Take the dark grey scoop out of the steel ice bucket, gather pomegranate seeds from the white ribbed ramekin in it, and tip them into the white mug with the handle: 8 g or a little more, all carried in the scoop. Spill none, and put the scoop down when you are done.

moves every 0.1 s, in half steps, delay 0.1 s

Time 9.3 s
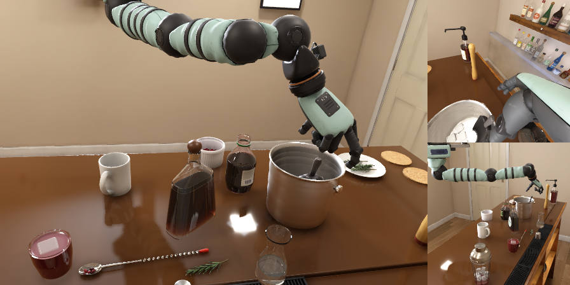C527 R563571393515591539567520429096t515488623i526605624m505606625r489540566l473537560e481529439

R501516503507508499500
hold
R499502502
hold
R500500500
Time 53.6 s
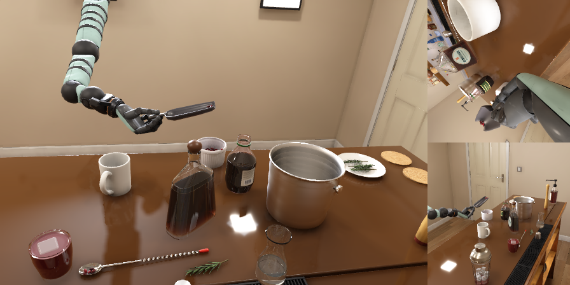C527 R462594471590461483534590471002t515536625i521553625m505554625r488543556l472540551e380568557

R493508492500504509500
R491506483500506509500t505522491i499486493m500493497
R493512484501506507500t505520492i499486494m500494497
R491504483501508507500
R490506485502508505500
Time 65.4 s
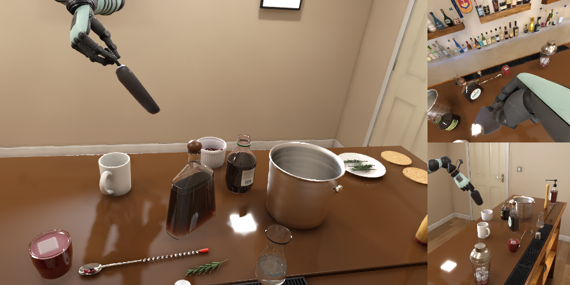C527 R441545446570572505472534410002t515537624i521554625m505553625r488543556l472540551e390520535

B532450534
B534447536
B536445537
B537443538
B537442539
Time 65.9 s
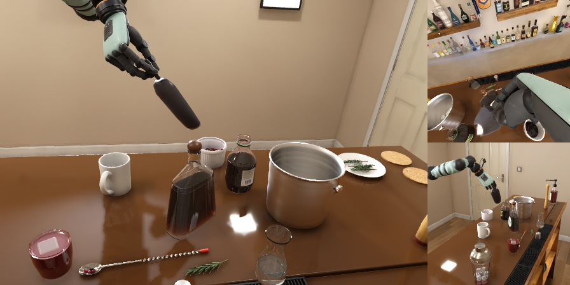C527 R475545419568572516485534407002t515537624i521554625m505553625r488543556l472540551e414520497

B537442539
B537442539
B536443538
B535445537
B534447535
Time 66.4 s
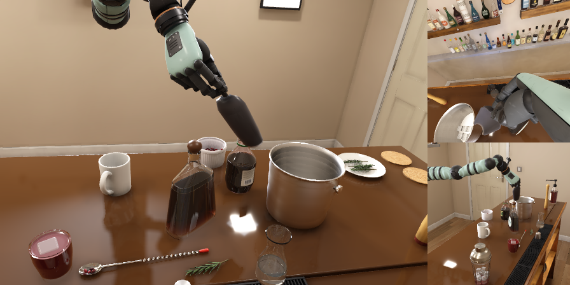C527 R514545397565572526500534406002t515537624i521554625m505553625r488543556l472540551e441520465

B531450533
B529454531
B526458528
B523463525
Rt502520492 B520468521
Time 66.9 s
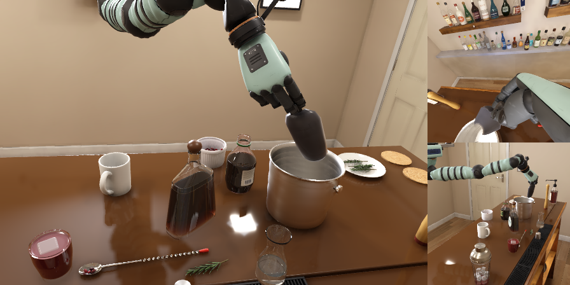C527 R547545384561572533511534407002t515537624i521554625m505553625r488543556l472540551e465520443

B516473518
B513479514
B509487509
B504495505
hold
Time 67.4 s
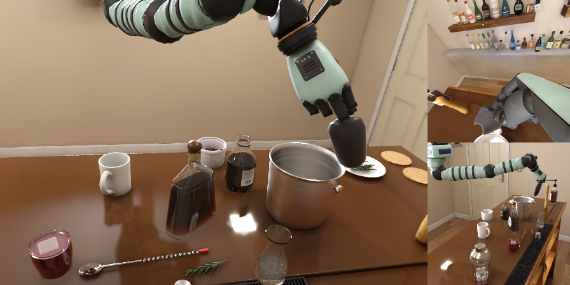C527 R562545379559572537516534407002t514537624i521554625m505554625r488543556l472540551e475520436

hold
hold
hold
R501498503499496502500
R502496508497490505500
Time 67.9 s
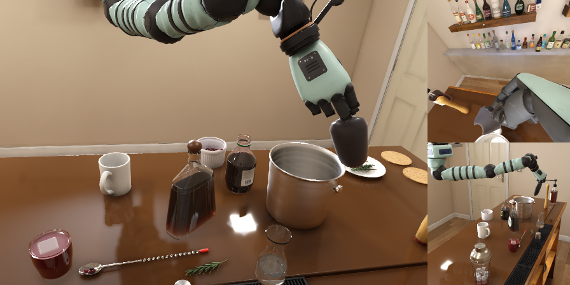C527 R562545380559572537516534407002t514537624i521554625m505554625r488543556l472540551e475520436

R498496515496484507500
R496498528492478509500
R496504532491472511500
R501512535492470514500
R501526535492470514500
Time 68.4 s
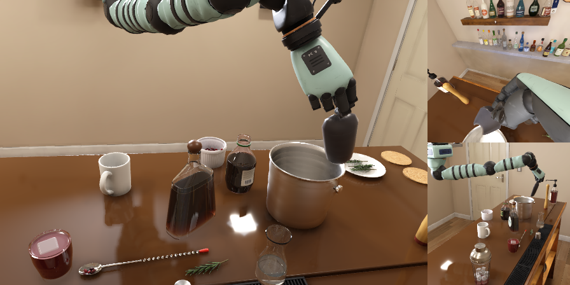C527 R561545385546578542530531410002t514537624i521554625m505554625r488543556l472540551e476514437

R503538536490470513500
R503552531488472514500t504520493
R508562527488472514500
R507570520489474512500
R504572514488476509500
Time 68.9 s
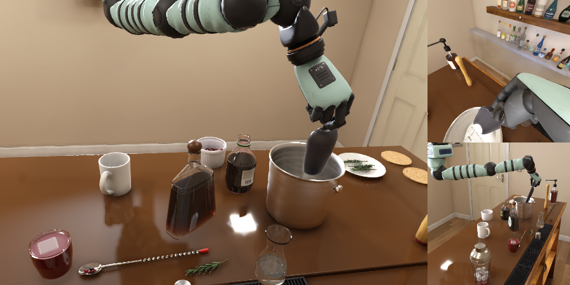C527 R561557394523587544550528418002t515537624i521554625m505554625r488543556l472540551e480518439

R503570511489482508500
R503566506493488505500
R500562500497492501500
R498556499499494497500
R497544501
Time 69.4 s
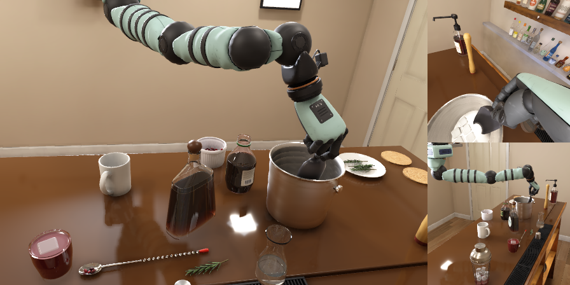C527 R562576396511591539561525425002t515537624i521554625m505554625r488543556l472540551e482534441

R498534499501498498500
R500524496
R501516498
R500510500
R499506502498498499500
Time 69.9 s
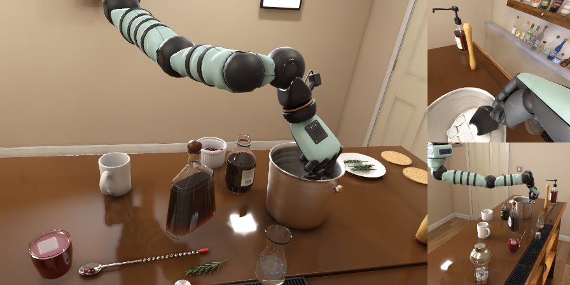C527 R562586396511591540563524427002t515537624i521554625m505554625r488543556l472540551e481542441

hold
hold
hold
R501500498t502510497i500493498m500497499
Rt500499500i500499500m500499500
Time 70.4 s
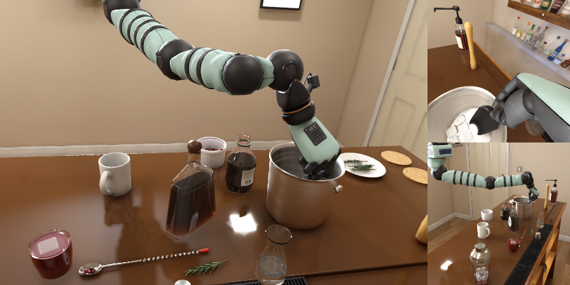C527 R561586397511591539564524427002t515537624i521554625m505554625r488543556l472540551e481543441

Ri500501500m500501500
hold
Rt500500499i500501499m500501499
Ri500501500m500501500
Rt500496500i501505500m500506500
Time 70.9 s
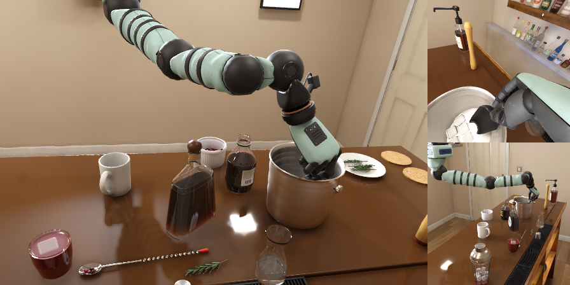C527 R562586396511591539564524427006t515535625i521556625m505555625r488543556l472540551e481543441

Rt500492500i501510500m500511500r500498504l500499504
Rt500492500r500497506
Rt500496500r500497507l500499504
Rm500501500r500499506l500499504
Rr500500504l500499504
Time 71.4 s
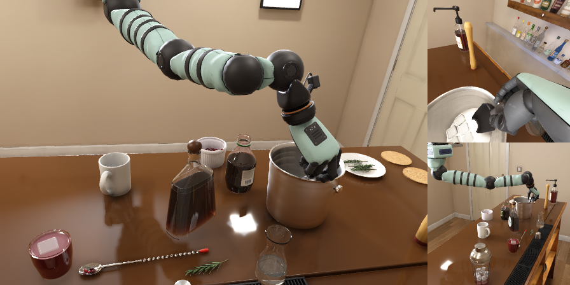C527 R562586396511591539564524427024t515527624i522566625m505566625r489540562l473539555e481543441

hold
Rr500500501l500499502
hold
hold
R500494500t500497500i500504500m500504500
R501490498t500493500i501507500m500508500
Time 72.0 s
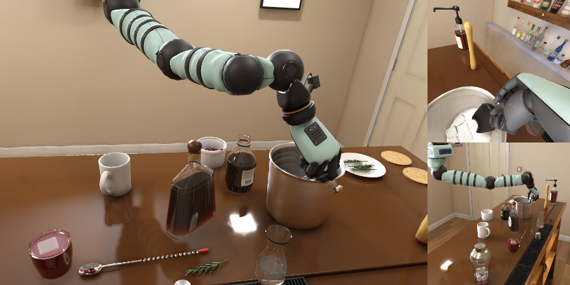C527 R562586396511591539564524427025t515527624i522567625m505567625r489540566l473537559e481542441

R501482494t500490500i501510500m500510500
R501478494t500489500i501511500m500511500
R502472492t500489500i501511500m500511500
R502472492t500488500i501511500m500511500
R502472492t500488500i501511500m500511500
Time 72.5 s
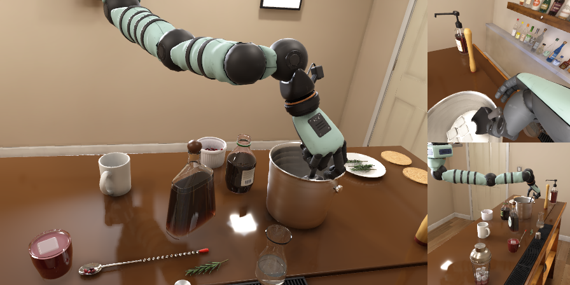C527 R562580395511591539564524427053t515513624i524581625m505581625r489540566l473537559e481537441

R503470490t500488500i501511500m500511500
R504464489497502498500t500488500i501511500m500511500
R508458486493502496500t500489500i501508501m500511500
R508454486492502493500t501489499i501508500m500511500
R511450485492502493500t501492499i501506500m500509500
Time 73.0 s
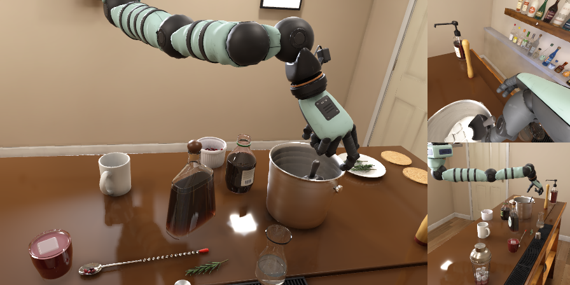C527 R564569391515592535564519425092t515492624i525599626m505601626r489540566l473537559e482528440

R509452484492502493500i501506499
R510448487491502492500
R507450488491502492500
R510450487492502493500
R507450488492504493500
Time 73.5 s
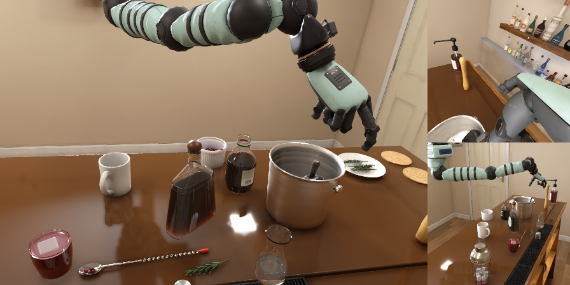C527 R566556387521594528563509423096t515488623i526604625m505606626r489540566l473537559e482525440

R506454490492502493500
R504466493494502494500
R503476495496502495500
R501490498
hold
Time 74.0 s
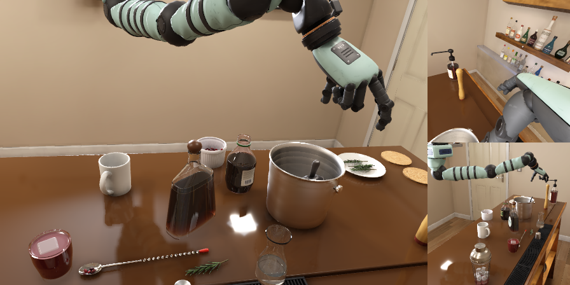C527 R567546385526594522562502421096t515488623i526604625m505606626r489540566l473537559e482522440

hold
hold
hold
hold
hold
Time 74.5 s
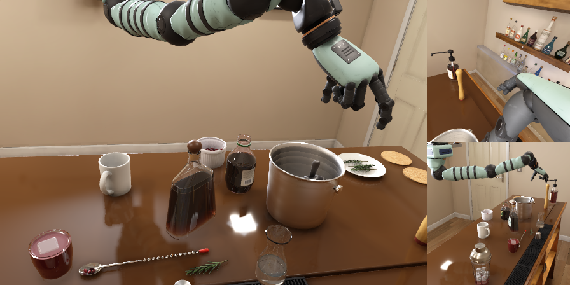C527 R567546385526594522562502421096t515488623i526604625m505606626r489540566l473537559e482522440

hold
hold
hold
hold
hold
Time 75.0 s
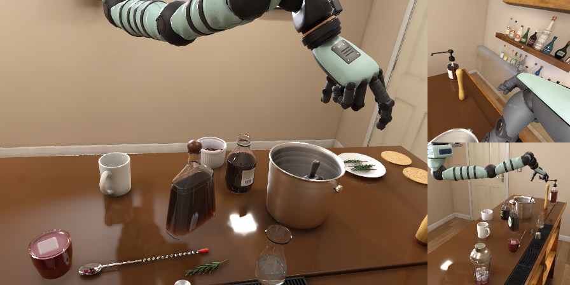C527 R567546385526594522562502421096t515488623i526604625m505606626r489540566l473537559e482522440

done
